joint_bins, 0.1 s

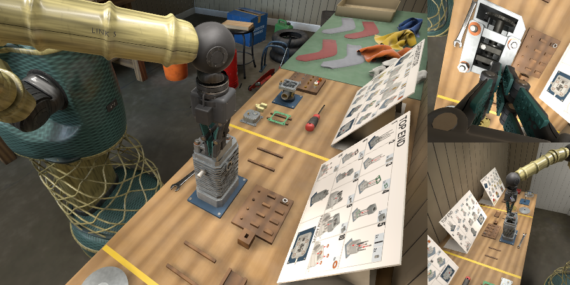R joints 151 33 32 102 -44 -72 135, 710 -242 235, 0 0 -100, 99 -17 0, 6. Torso joints 465. Base. Camera 877 -678 655, -27 70 -66, 94 33 -4

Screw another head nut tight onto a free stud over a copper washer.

128 128 128 127 129 128 129 0 128 128 128 128
